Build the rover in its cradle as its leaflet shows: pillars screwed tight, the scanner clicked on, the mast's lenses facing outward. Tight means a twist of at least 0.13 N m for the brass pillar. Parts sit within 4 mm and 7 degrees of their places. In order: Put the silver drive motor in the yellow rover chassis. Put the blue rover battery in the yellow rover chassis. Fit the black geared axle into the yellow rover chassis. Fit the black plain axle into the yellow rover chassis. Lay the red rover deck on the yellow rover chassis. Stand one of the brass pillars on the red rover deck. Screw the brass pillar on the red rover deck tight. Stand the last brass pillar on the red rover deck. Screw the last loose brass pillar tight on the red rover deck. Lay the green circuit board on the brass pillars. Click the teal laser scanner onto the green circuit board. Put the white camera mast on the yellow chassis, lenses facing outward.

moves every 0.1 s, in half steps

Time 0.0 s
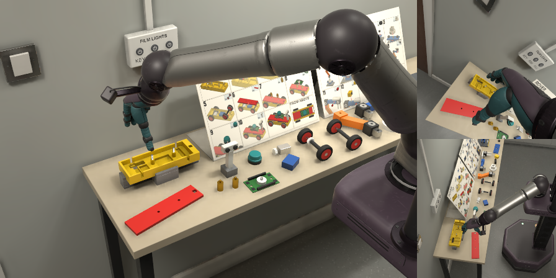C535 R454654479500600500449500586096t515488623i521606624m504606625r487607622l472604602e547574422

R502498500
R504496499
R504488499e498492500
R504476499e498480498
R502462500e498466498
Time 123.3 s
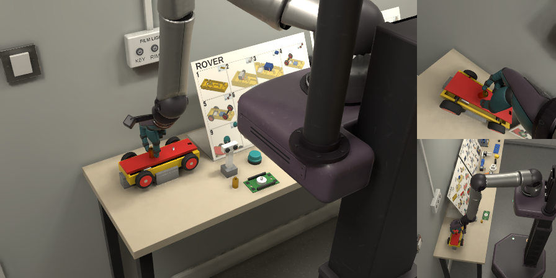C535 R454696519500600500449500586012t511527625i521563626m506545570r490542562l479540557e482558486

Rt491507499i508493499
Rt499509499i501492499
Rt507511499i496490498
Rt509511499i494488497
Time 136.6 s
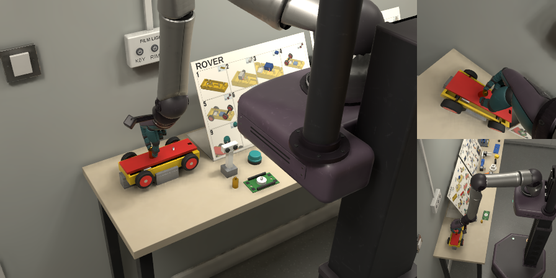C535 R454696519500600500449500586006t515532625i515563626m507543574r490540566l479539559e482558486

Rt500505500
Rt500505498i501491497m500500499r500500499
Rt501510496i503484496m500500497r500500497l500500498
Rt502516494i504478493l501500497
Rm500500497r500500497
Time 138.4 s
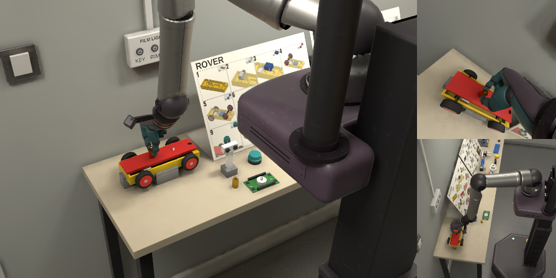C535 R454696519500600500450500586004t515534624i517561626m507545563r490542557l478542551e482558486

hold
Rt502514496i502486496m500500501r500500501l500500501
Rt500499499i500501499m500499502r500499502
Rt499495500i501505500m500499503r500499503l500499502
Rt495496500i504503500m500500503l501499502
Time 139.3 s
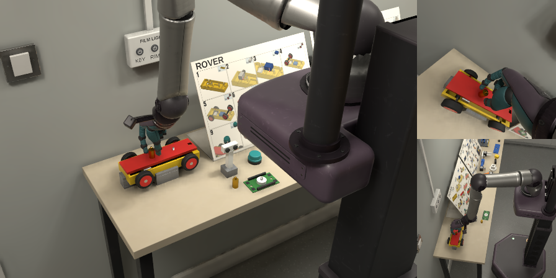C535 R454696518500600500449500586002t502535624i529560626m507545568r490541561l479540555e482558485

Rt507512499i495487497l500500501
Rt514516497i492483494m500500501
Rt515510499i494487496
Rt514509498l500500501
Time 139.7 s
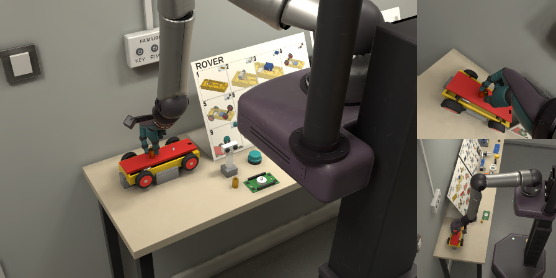C535 R454696519500600500449500586000t507539625i527557626m507545569r490541562l478540556e482558485

Rt514510497i494487495m500500501
Rt513512495i493486493r500500501
Rt513514494i494484493
Rt512516493i495483492
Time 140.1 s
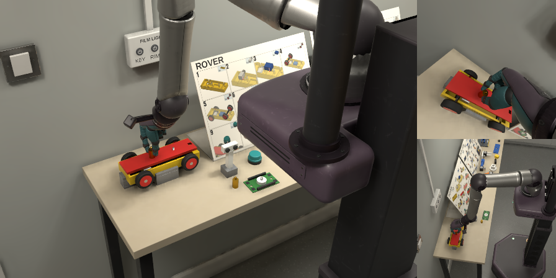C535 R454696519500600500449500586001t511536625i522560626m507545570r490541563l478540556e482558486

Rt511517493
Rt510518493
Ri499481493
Rt502499500i497500500
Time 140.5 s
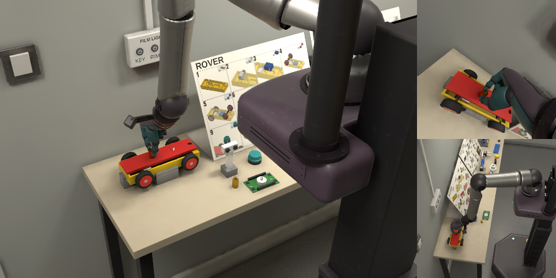C535 R454696519500600500449500586003t518535625i516562626m507545570r490541563l478540556e482558486

Rt501497499i498502500
Rt500495499i500504500
Rt497496499i502502499
Rt491498500i507500500
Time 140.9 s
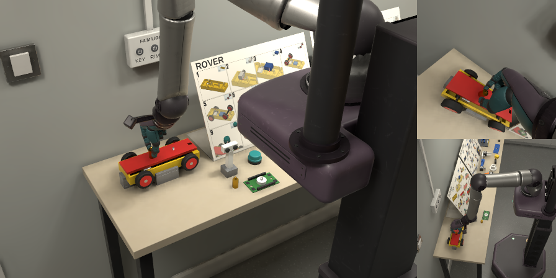C535 R454696518500600500449500586010t516530624i516565626m507545570r490541563l478540556e482558485

Rt487503500i512497500
Rt487507500i513494500
Rt493509500i507492499
Rt503511499i499489498
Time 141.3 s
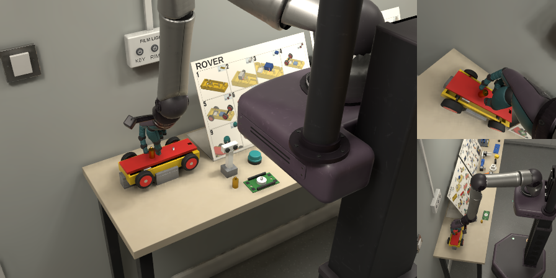C535 R454696518500600500449500586000t503537624i529559626m507545570r490541563l478540556e482558485

Rt511515498i493484496
Rt513515497i492483494
Rt514509498i493487495
hold
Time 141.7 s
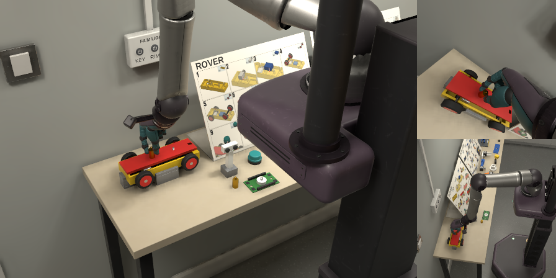C535 R454696519500600500449500586000t506539624i526557626m507545570r490541563l478540556e482558485

Rt514511496
Rt514513495i495485493
Rt513515494
Rt513516493i495483492
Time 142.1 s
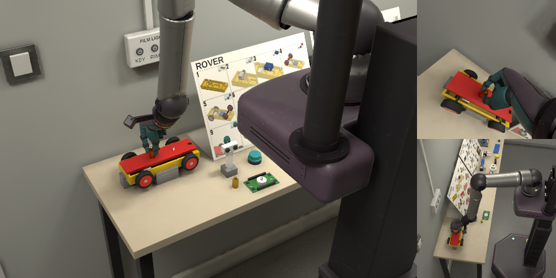C535 R454696519500600500449500586001t510536624i523560626m507545570r490541563l478540556e482558486

Rt512517493
Ri496481493
Rt508519493
Rt502498500i497501500
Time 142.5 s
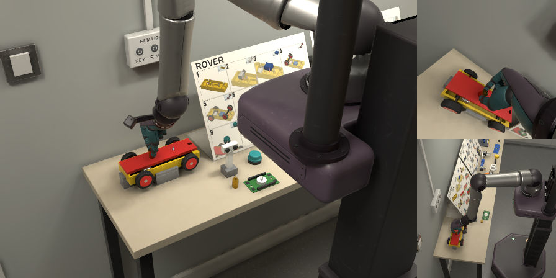C535 R454696519500600500449500586003t518535624i515562626m507545570r490541563l478540556e482558486

Rt501495500i500504500
Rt498495500
Rt494497500i505502500
Rt488501500i510498500
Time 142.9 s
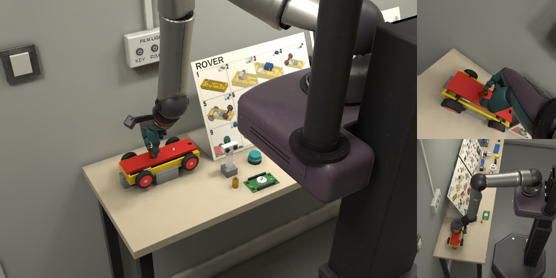C535 R454696518500600500449500586010t514530624i518566626m507545570r490541563l478540556e482558486

Rt486506500i513494500
Rt490508499i510493499
Rt499510499i502491498
Rt509513498i495486496
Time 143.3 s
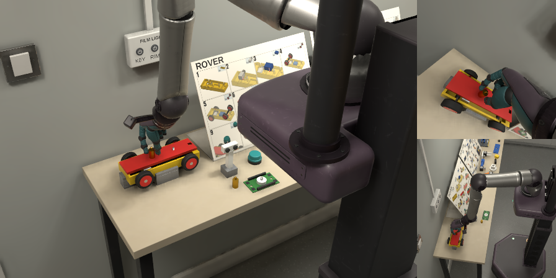C535 R454696519500600500449500586000t504539624i529558625m507545570r490541563l478540556e482558486

Rt513515497i492483495
Rt514509498i493487496
Rt514509498
Rt514510497i495487494
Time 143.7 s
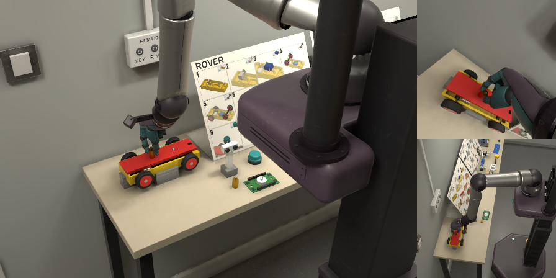C535 R454696519500600500449500586000t508537625i525558627m507545570r490541563l478540556e482558486

Rt513513495i495486493
Rt512515494i495484493
Rt511516493i495483493
Rt510517493
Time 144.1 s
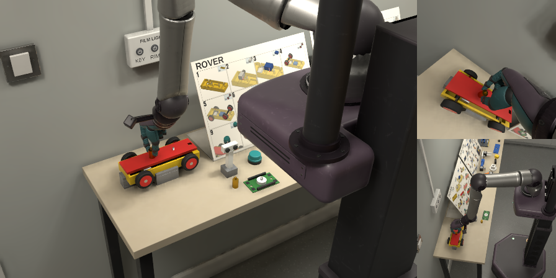C535 R454696519500600500449500586002t512535625i520561626m507545570r490541563l478540556e482558486

Rt509519493i498481493
Rt508519492
Rt502499500i498500500
Rt501496500i500503500
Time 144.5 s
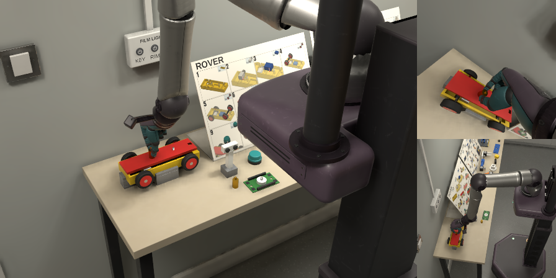C535 R454696519500600500449500586005t518534624i515563627m507545570r490541563l478540556e482558486

Rt500495500i500504500
Rt496496499i503502499
Rt490499499i508500499
Rt486504500i512496500
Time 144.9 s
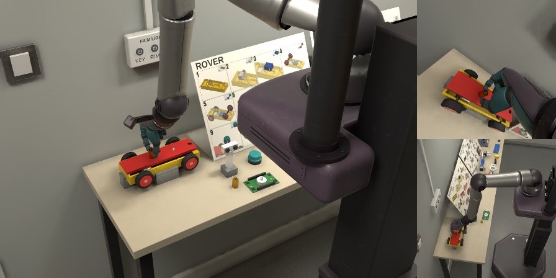C535 R454696518500600500449500586010t511530624i521565626m507545570r490541563l478540556e482558485

Rt487507500i512493500
Rt495509500i506492500
Rt505512499i497488498
Rt512516497i492484495
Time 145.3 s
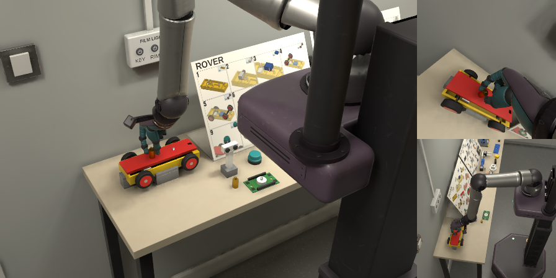C535 R454696519500600500449500586000t505540624i528557626m507545570r490541563l478540556e482558485

Rt515510498
Ri494487495
Rt514510497
Rt513512496i494486494
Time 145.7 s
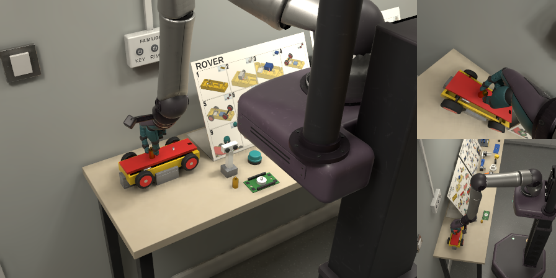C535 R454696519500600500449500586000t508537625i525558627m507545570r490541563l478540556e482558486

Rt513514495i495485493
Rt512515494i495483493
Rt511517493
Ri497481493
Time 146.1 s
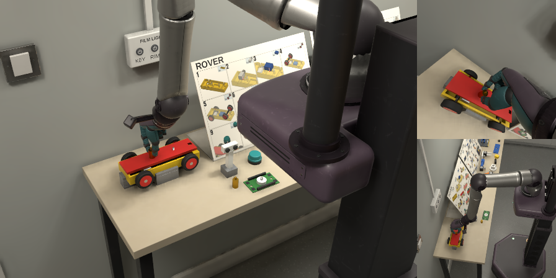C535 R454696519500600500449500586003t513535625i520561627m507545570r490541563l478540556e482558486

Rt509519492
Rt504499499i497500499
Rt502497499i498502499
Rt501495500i498504500
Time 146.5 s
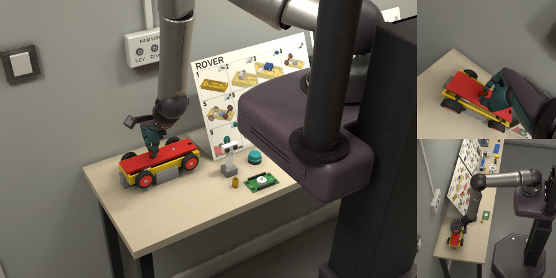C535 R454696519500600500449500586007t517533624i516564626m507545570r490541563l478540556e482558486

Rt499496500i500503500
Rt493498500i506501500
Rt487503500i511497500
Rt486506500i513494500
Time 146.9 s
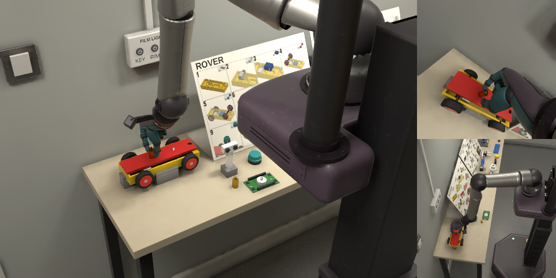C535 R454696518500600500449500586010t511530624i521565626m507545570r490541563l478540556e482558486

Rt491508500i508492499
Rt501511499i501490498
Rt510514498i494485496
Rt514516496i492483494
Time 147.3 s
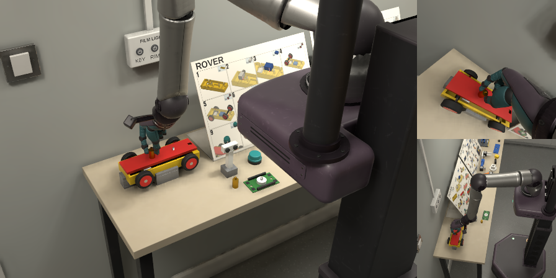C535 R454696519500600500449500586000t505540624i527557626m507545570r490541563l478540556e482558486

Rt514509498i493487495
Rt514509498
Rt514510497
Rt514513495i495485493
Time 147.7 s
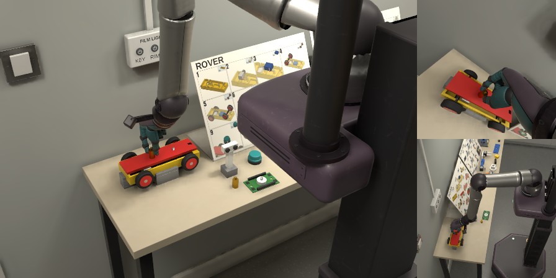C535 R454696519500600500449500586000t508537625i525559627m507545570r490541563l478540556e482558486

Rt513515494i495484493
Rt512516493
Rt511517493i496482493
Rt511518493
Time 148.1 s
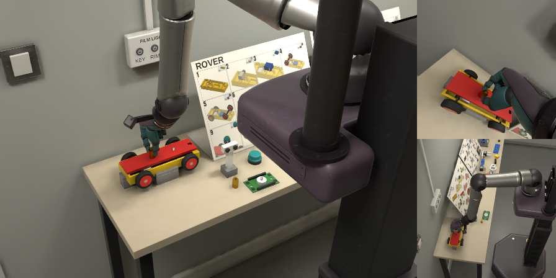C535 R454696519500600500449500586003t512535624i518561626m507545570r490541563l478540556e482558486

Ri499481493
Rt505498500i499501500
Rt504495500i499504500
Rt503495500
